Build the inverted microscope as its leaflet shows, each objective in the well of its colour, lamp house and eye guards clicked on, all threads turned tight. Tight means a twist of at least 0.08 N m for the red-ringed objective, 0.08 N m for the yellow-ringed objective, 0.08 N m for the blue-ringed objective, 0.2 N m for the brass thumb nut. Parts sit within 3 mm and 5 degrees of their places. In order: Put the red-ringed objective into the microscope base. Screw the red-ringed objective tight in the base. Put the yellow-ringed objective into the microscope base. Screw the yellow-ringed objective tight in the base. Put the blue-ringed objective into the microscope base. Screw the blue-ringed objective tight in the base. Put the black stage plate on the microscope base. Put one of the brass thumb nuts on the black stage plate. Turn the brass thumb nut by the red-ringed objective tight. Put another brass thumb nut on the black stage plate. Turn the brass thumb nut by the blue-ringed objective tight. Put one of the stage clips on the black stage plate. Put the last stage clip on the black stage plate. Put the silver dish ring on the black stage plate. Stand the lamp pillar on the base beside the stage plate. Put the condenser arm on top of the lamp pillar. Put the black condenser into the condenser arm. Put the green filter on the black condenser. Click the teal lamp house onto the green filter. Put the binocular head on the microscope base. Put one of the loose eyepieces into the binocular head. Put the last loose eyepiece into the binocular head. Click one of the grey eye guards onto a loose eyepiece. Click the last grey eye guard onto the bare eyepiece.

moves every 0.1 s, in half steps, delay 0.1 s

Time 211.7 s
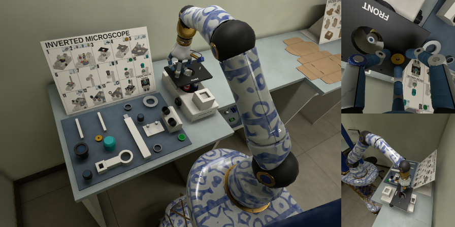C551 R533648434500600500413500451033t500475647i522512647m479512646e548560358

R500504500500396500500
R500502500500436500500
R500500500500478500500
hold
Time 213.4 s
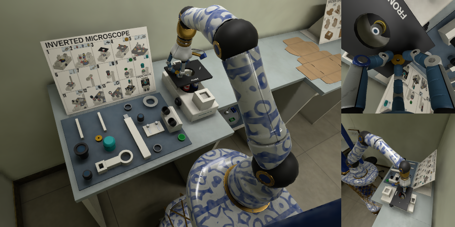C551 R533649434500600500421500439020t500482646i516508646m485509645e548560358

R500498500498614499500e470516492
R500498500500612500500
R501498498500612500500
R501500498500614500500e475518492
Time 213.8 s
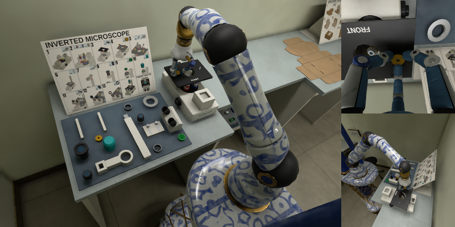C551 R533649434500600500405500532020t500482646i516509646m485509645e542563356

R501500498500614500500
R500498500500612500500
R500498500498612499500e474522494
R501498498500614500500
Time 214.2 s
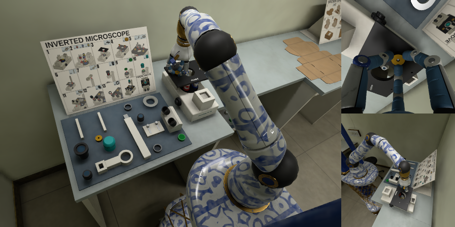C551 R533649434500600500463500593020t500482646i516509646m485509645e536568355

R501498498500614500500
R503498499500614500500e478524496
R500498500500612500500
R500498500500612500500
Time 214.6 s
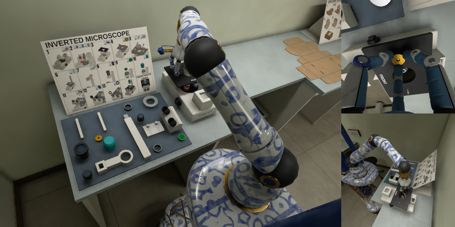C551 R533649434500600500548500588020t500482646i516509646m485509645e531573354

R500500500500614500500e479524497
R500498500500614500500
R500498500500612500500
R503500499500612500500e483524498
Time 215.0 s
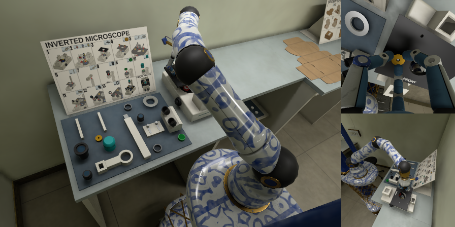C551 R533649434500600500595500531020t500482646i516509646m485509646e528576353

R502498501500614500500
R500498500498614499500
R502500501500614500500e487524500
R502498501500614500500
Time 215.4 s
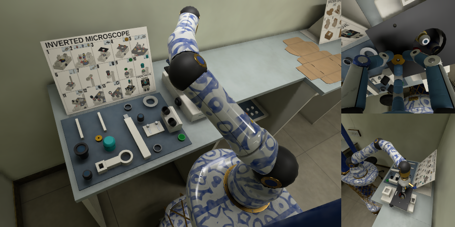C551 R533649434500600500579500438020t500482646i516509646m485509646e524583353

R500498500500604500500e488522501
R502498501500564500500
R501498498500522500500
hold
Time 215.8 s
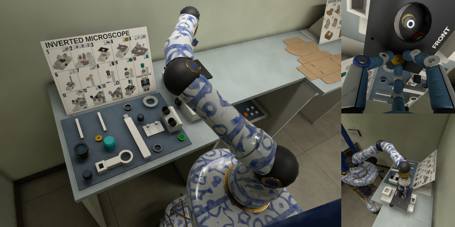C551 R533649434500600500529500404020t500482646i515509646m485509646e523586353

R502498501
Rt500510495i487493493m512492493
Rt500503499i496497498m504497498
Rt500499500i501500500m499500500
Rt500499500i501500500m499501500
Rt500498500i502501500m499501500
Rt500498500i502501500m499501500
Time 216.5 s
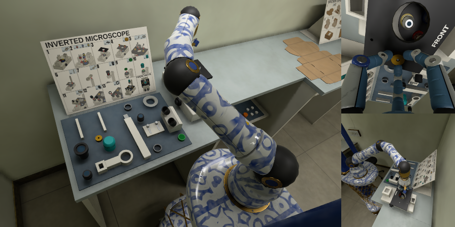C551 R533649434500600500528500404025t500479646i517510646m482510646e523585353

Rt500496500i503502500m498502500
Rt500497500
Ri502501500
Rt500499500i502501500m498501500
R500500500500492500500
R500498500500452500500t500499500
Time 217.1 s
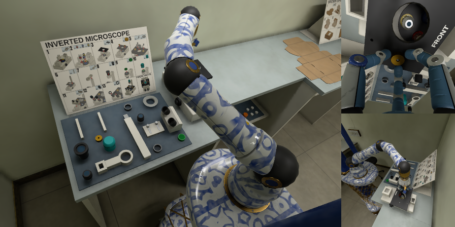C551 R533649434500600500529500404031t500476647i520512646m480512646e523585353

R500494500500410500500e508484497
R501494498502392501500
R500496500502388501500
R500498500500386500500i501500500e513478500
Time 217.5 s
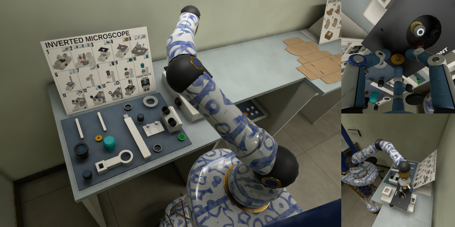C551 R533648434499600500583501444033t500475647i521512646m479512646e525580353

R500498500501386498500
R500500500500386500500
R500498500500388500500e515478501
R500498500502388501500
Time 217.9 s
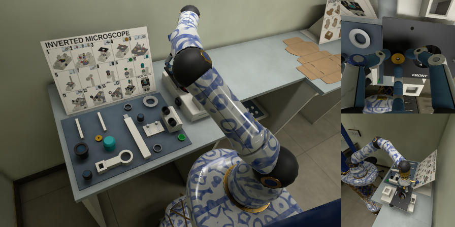C551 R533648434500600500596500527033t500475647i522512646m479512646e529575353

R501500498500386500500e515480501
R502498501500386500500
R500498500500388500500
R500500500500388500500
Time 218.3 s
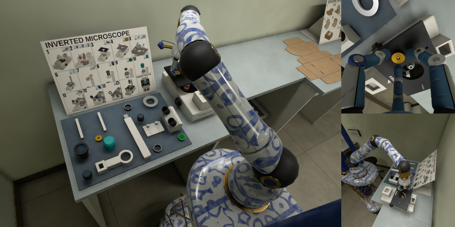C551 R533648434500600500541500591033t500475647i522512646m479512646e533570354

R500500500500388500500e519482502
R500498500502388501500
R500498500502388501500
R500498500500386500500e522484506
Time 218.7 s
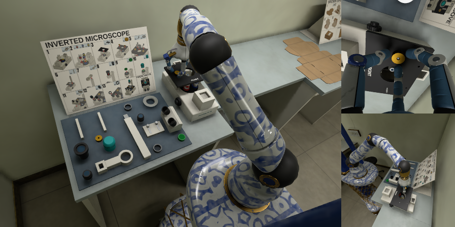C551 R533648434500600501457499590033t500475647i522512646m479512646e538565355

R500500500501386498500
R500500500501388498500
R500498500500388500500
R501500498500388500500e523488507
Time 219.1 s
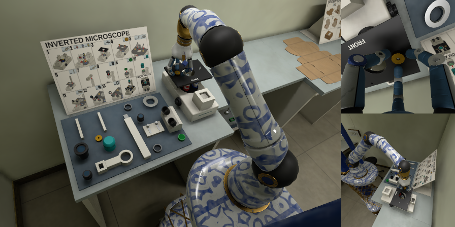C551 R533648434500600501403500525033t500475647i522512646m479512646e544562357

R500500500500388500500
R500500500500386500500
R502500501500386500500e522490506
R501504498502388501500
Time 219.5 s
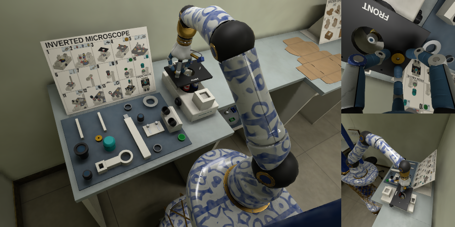C551 R533648434500600500419500442033t500475647i522512646m479512646e549560358

R498506499502396501500
R500502500500436500500
R500500500500478500500
hold
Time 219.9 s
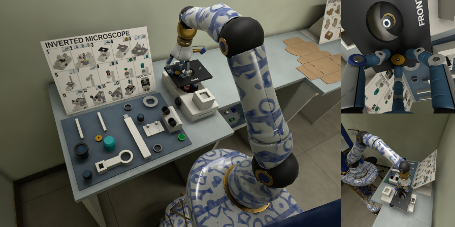C551 R533649434500600500467500406033t500475647i522512646m479512646e552559360

hold
Rt500503500i498499500m502499500
Rt500508500i493496500m506496500
Rt500504500i497499500m503498500
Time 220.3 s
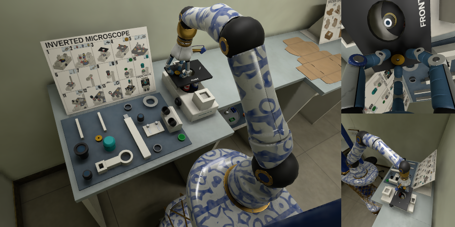C551 R533649434500600500467500406029t500478647i520511646m480512646e552559360

Rt500505498i493497497m506496497
Rt500509495i489494494m511493494
Rt500512494i485491492m515491492
R500498500500508500500
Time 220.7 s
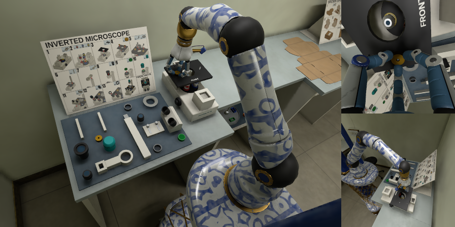C551 R533649434500600500467500406021t500481646i516509645m484509645e552559360

R502498501500548500500t500511495
R502498501498592499500e475510492
R502498501498610499500t500512495i486492493
R500498500500612500500t500513494i485491491m515490491
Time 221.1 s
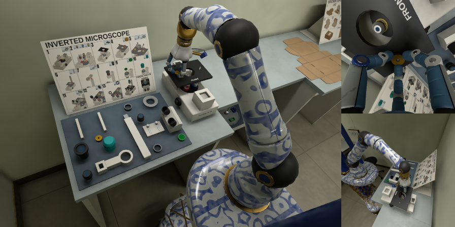C551 R533649434500600500420500439021t500481645i516509645m485510645e548560358

R502498501500614500500i484491491
R502498501500614500500e471516491
R500498500498614499500
R500498500498614499500
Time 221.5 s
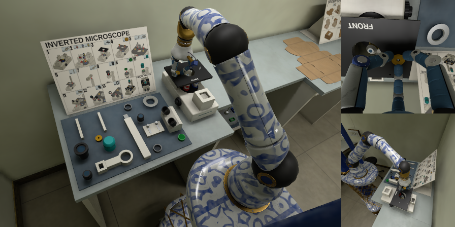C551 R533649434500600500403500522020t500482645i516509645m485509645e543563357

R502498501500612500500
R502498501500612500500e473516491
R502498501500614500500
R502498501500614500500
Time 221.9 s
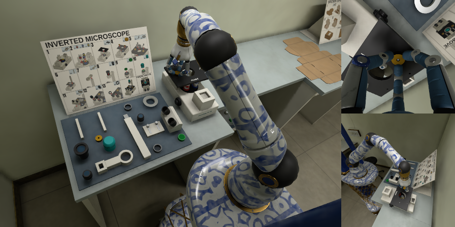C551 R533649434500600500445500583020t500482645i516509645m485509645e538566355

R503498499500612500500e477522493
R501498498498612499500
R500498500498614499500
R502500501500614500500e478522496
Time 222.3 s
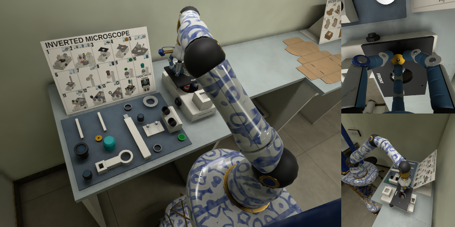C551 R533649434500600500539500592020t500482646i516509645m485509645e532572354

R502498501500612500500
R500498500500612500500
R502498501500614500500e480526495
R502498501500614500500
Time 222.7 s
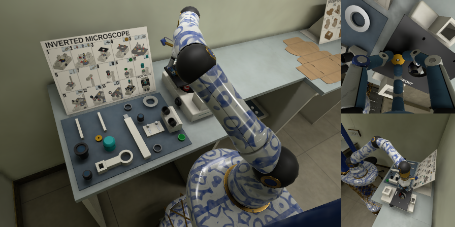C551 R533649434500600500595500530020t500481646i515509645m484508645e528577353

R500498500500614500500
R502498501500614500500e485524499
R502498501498612499500
R500498500498612499500
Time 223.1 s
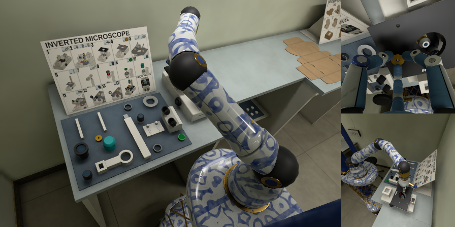C551 R533649434500600500584500446020t500481646i515509645m484509645e525582353

R502498501500614500500e487524498
R502498501500606500500
R502498501500564500500
R502498501500522500500
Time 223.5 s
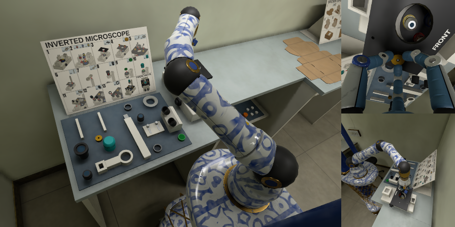C551 R533649434499600500529500404020t500482646i515509645m484509645e523586353

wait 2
Rt500509496i489492494m512493494
Rt500503498i496497498m504497498
Rt500499500i501500500m499500500
Rt500499500i501501500m499501500
Rt500498500i502501500m499501500
Rt500498500i502501500m499501500
Rt500498500m499501499
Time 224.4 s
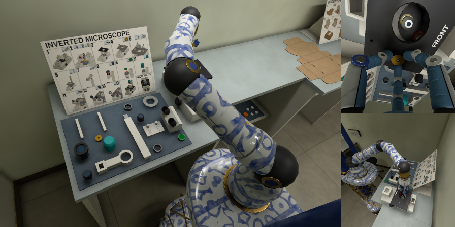C551 R533649434500600500527500404026t500479646i517511645m481511646e523586353

hold
R500500500500492500500
R500498500500452500500t500499500i501500500
R501494498501408498500t500498500i502501500m499501501e506484496
R501494498503388499500i503501501
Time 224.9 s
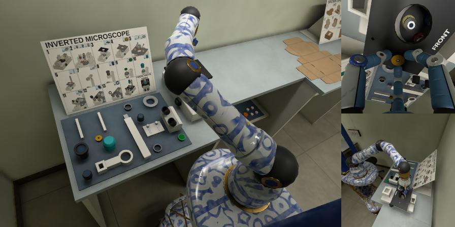C551 R533649434500600500551500414028t500478646i518511646m480511645e524583353

R498496499500384500500t500498501m498501502e512478499
R500496500500386500500i502501501m499501501
R500498500500386500500
R501500498500386500500e514478502
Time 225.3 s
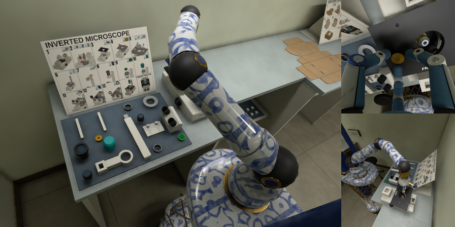C551 R533648434500600501599500485033t500475647i521512646m479512647e527578353

R500500500500386500500
R500500500500384500500e515478501
R500498500502384501500
R502498501502386501500
